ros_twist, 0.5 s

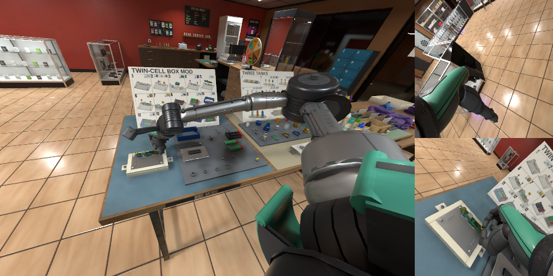R 535 -196 36, 6 0 -100, 100 -4 5, 0, tips 16 36 106, 19 55 108, 6 44 73, -10 41 65, -22 40 58. L 477 358 298, 0 0 -100, -85 -53 0, 96, tips 15 12 123, 21 -106 124, 4 -106 125, -13 -107 122, -28 -104 102. Base. Head -40 30. Camera 130 -60 400, 59 -56 -59, -64 -76 9

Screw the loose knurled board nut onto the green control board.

right_twist: {linear: {x: 0.000, y: 0.000, z: 0.000}, angular: {x: 0.00, y: 0.00, z: 0.00}}
right_gripper: {position: 0.004}
right_thumb: {thumb_x: -0.012, thumb_y: -0.014, thumb_z: 0.004}
right_index: {index_x: 0.005, index_y: 0.017, index_z: 0.004}
right_middle: {middle_x: 0.000, middle_y: 0.000, middle_z: 0.000}
right_ring: {ring_x: 0.000, ring_y: 0.000, ring_z: 0.000}
right_little: {little_x: 0.000, little_y: 0.000, little_z: 0.000}
left_twist: {linear: {x: 0.000, y: 0.000, z: 0.000}, angular: {x: 0.00, y: 0.00, z: 0.00}}
left_gripper: {position: 0.096}
left_thumb: {thumb_x: 0.000, thumb_y: 0.000, thumb_z: 0.000}
left_index: {index_x: 0.000, index_y: 0.000, index_z: 0.000}
left_middle: {middle_x: 0.000, middle_y: 0.000, middle_z: 0.000}
left_ring: {ring_x: 0.000, ring_y: 0.000, ring_z: 0.000}
left_little: {little_x: 0.000, little_y: 0.000, little_z: 0.000}
cmd_vel: {linear: {x: 0.000, y: 0.000}, angular: {z: 0.000}}
head: {pan: 0.00, tilt: 0.00}
